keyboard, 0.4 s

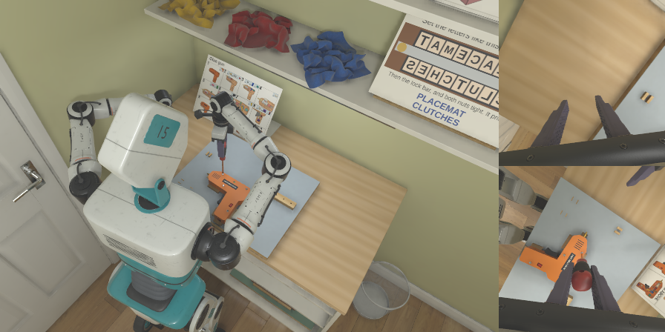R -61 1122 931, 0 100 0, 18 0 98, 33. L -298 1251 1076, 0 100 0, 99 0 13, 55. Base. Camera 1342, 3 79 61, 100 -4 0

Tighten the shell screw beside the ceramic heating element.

R> q48 x11
